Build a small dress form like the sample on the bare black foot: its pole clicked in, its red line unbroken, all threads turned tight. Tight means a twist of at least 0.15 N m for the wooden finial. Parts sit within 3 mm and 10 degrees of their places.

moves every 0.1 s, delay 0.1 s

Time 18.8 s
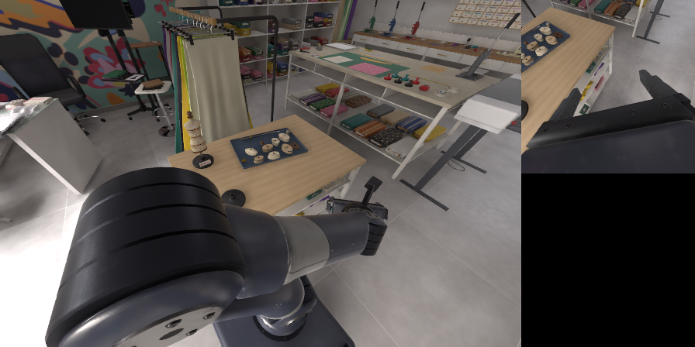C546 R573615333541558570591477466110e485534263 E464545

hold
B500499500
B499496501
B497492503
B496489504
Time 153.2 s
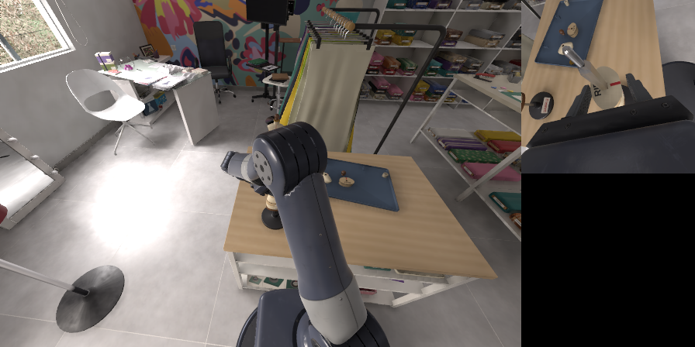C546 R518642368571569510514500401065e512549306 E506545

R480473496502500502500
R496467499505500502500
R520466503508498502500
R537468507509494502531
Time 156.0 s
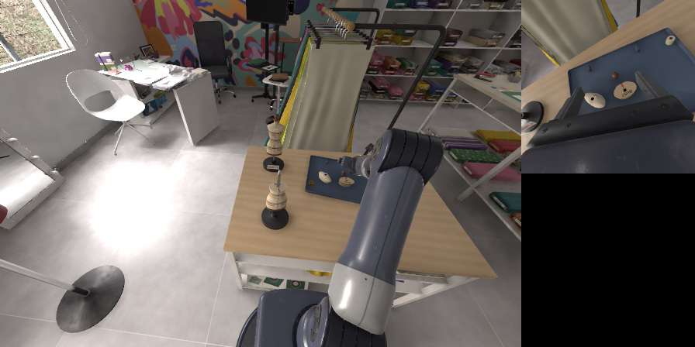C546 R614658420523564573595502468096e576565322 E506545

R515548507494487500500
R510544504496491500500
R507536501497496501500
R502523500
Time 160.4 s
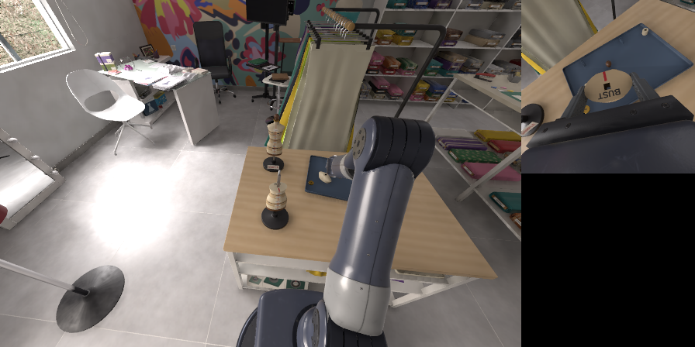C546 R594644402553561559577494437079e551546310 E506545

R469465471502519497500
R468465472502519498500
R467466472502518499500
R466466471502519501500
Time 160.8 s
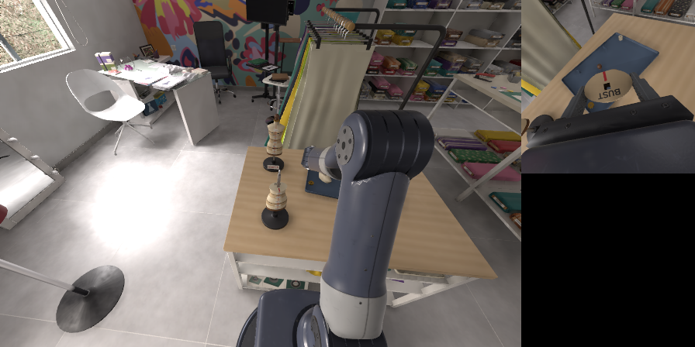C546 R578627388571557542554495416079e540539300 E506545

R467468471502519502500
R467469472501519504500
R467469473500519505500
R467470473498519507500
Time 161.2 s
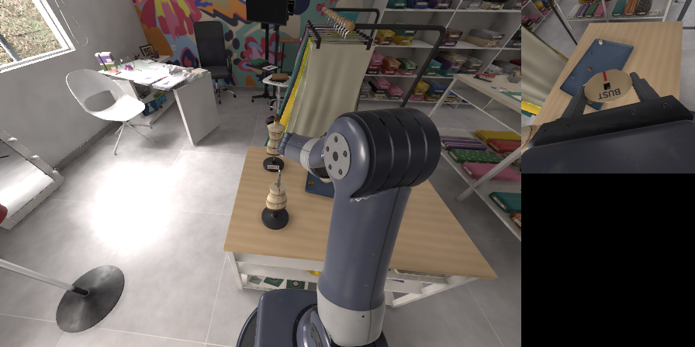C546 R563613376577560522528499404079e535535292 E506545

R466471473498517508500
R466472473498514508500
R469474477499508507500
R475478483501500505500
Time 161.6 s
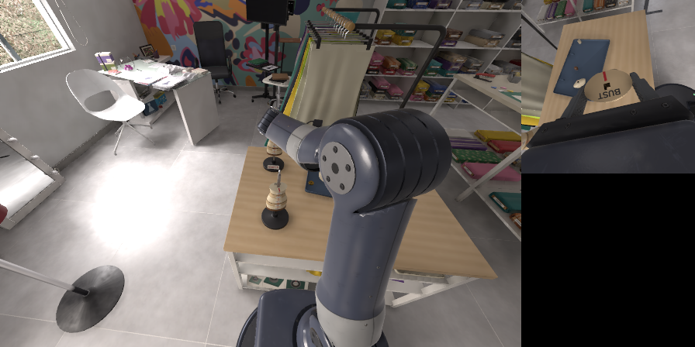C546 R548601365572569506510498400079e533533286 E506545

R484485489501497502500
R493494495
hold
hold
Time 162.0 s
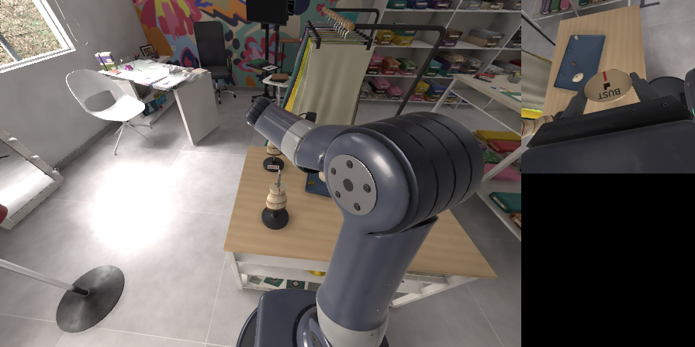C546 R544598362571570508512499401079e533532282 E506545

hold
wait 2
R502500500
hold
hold
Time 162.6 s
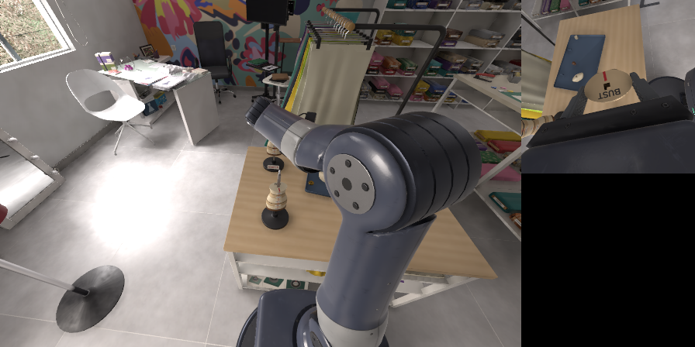C546 R544598362571570508512499401079e533532282 E506545

R501499499
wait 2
B499505500
B497515500
B496526501
B494535501
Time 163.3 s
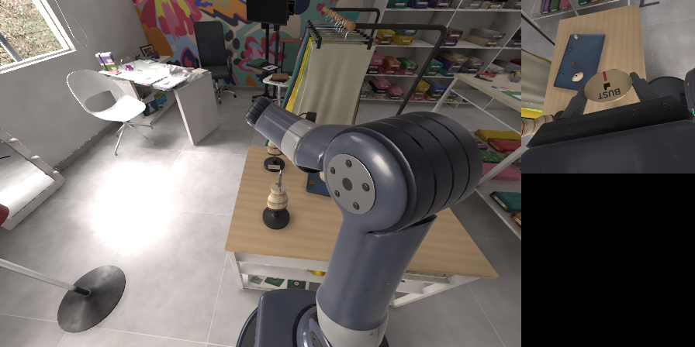C546 R544598362571570508512499401079e530532282 E506545

B492543501
B491551500
R499500499501500500500 B490557501
B489562501
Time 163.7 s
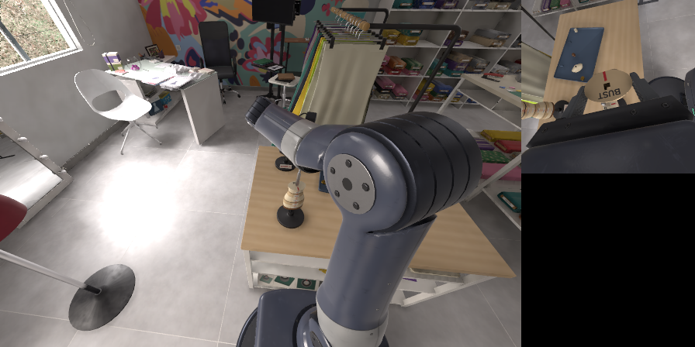C546 R544598362571570509512500401079e529532282 E506545

B489564501
B489565501
R500499499 B489563501
B489562501
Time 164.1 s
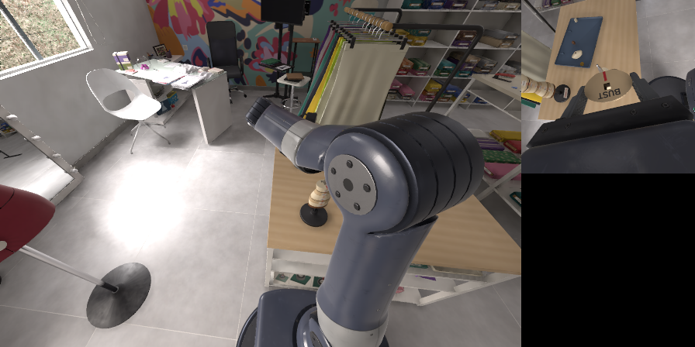C546 R544598362571570509512500401079e529532281 E506545

B489558501
B490552501
B492544501
B494535501
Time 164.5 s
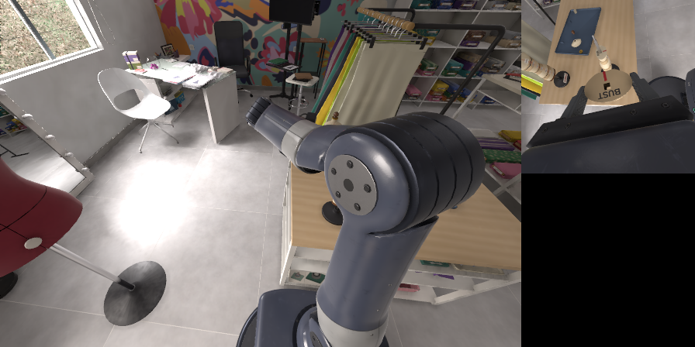C546 R544598362571570509512500401079e531532282 E506545

B496526500
B497516500
B499506500
B501503496
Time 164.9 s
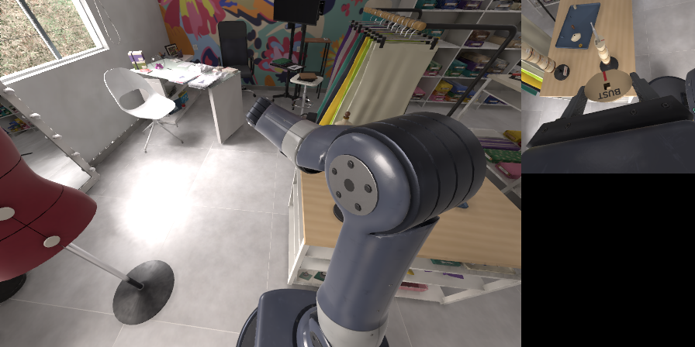C546 R545598362571570509512500401079e534532282 E506545

B503507490
B504513484
B505518477
B507523470
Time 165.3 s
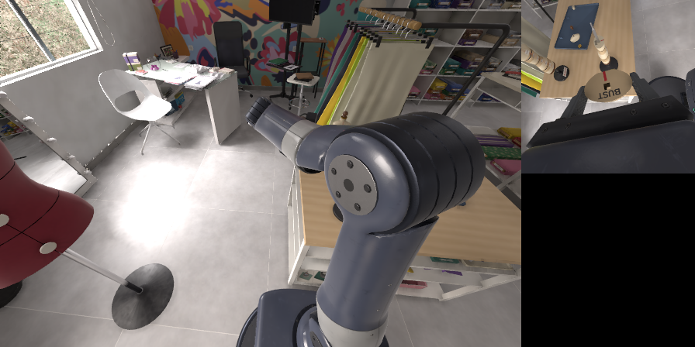C546 R544598362571570509512500401079e532532282 E506545

B508527464
B510531459
B512536453
B513540447
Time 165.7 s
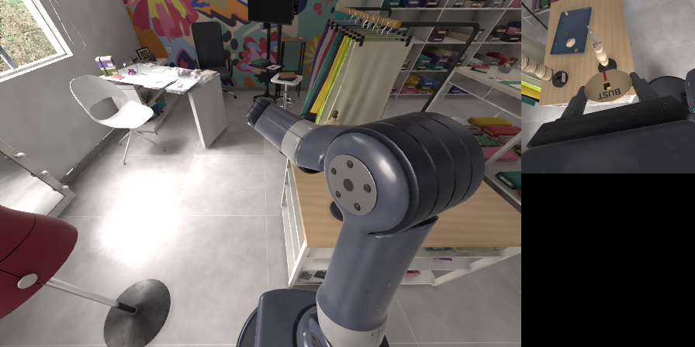C546 R544598362571570509512500401079e531532283 E506545

B514544443
B516547438
B518551433
B519553430
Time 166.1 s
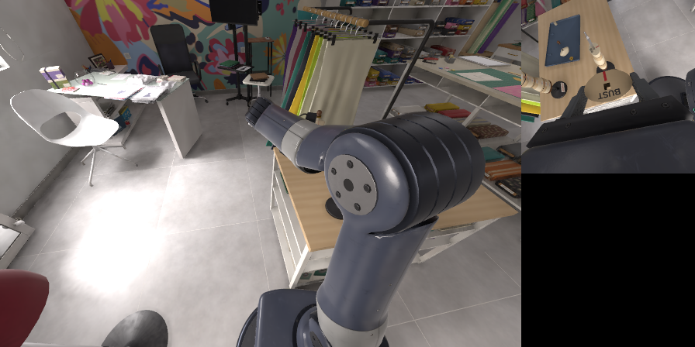C546 R544598362571570509512500401079e533532282 E506545

B519556426
B520558423
B521559422
B522560419
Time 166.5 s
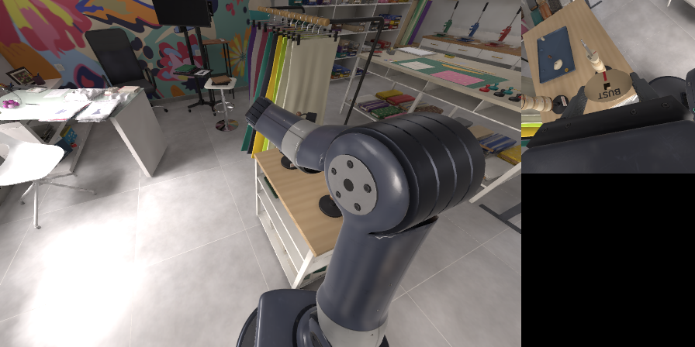C546 R544598362571570509512500401079e531532284 E506545

B523562417
B523563416
B523563417
B522562418
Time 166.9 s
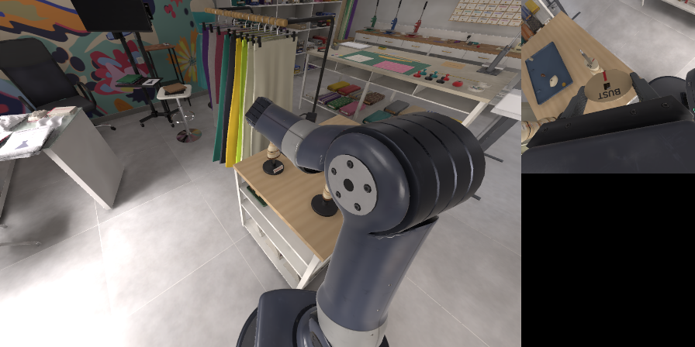C546 R544598362571570509512500401079e533532282 E506545

B522562417
B522562418
B521559421
B521558423
